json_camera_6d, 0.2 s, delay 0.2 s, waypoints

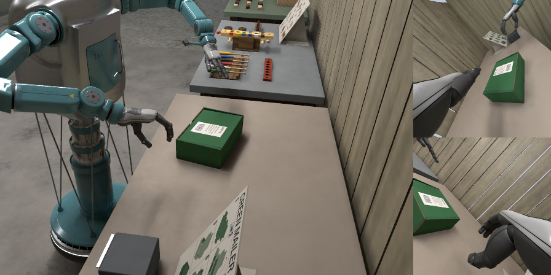R -144 7 1123, 39 76 51, 92 -37 -16, 50, tips 15 15 124, 21 79 125, 4 79 125. L 29 -241 1529, 8 94 32, -39 -26 88, 28, tips 55 -104 74, 27 -143 96, 4 -150 106. Base. Camera 777, 3 -85 -53
{"right": {"position": [-0.144, 0.007, 1.123], "rotation": [-0.069, -0.532, 0.844, 0.916, -0.368, -0.158], "gripper": 0.050, "thumb": [0.015, 0.015, 0.124], "index": [0.021, 0.079, 0.125], "middle": [0.004, 0.079, 0.125]}, "left": {"position": [0.029, -0.241, 1.529], "rotation": [-0.916, 0.194, -0.352, -0.394, -0.264, 0.880], "gripper": 0.028, "thumb": [0.055, -0.104, 0.074], "index": [0.027, -0.143, 0.096], "middle": [0.004, -0.150, 0.106]}, "base": [0.000, 0.000, 0.000]}

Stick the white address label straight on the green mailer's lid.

{"right": {"position": [-0.144, 0.007, 1.122], "rotation": [-0.074, -0.532, 0.843, 0.916, -0.370, -0.153], "gripper": 0.050, "thumb": [0.015, 0.014, 0.124], "index": [0.021, 0.079, 0.125], "middle": [0.004, 0.079, 0.125]}, "left": {"position": [0.030, -0.245, 1.531], "rotation": [-0.911, 0.196, -0.363, -0.405, -0.262, 0.876], "gripper": 0.027, "thumb": [0.056, -0.104, 0.074], "index": [0.027, -0.143, 0.096], "middle": [0.004, -0.153, 0.101]}, "base": [0.000, -0.001, 0.000]}
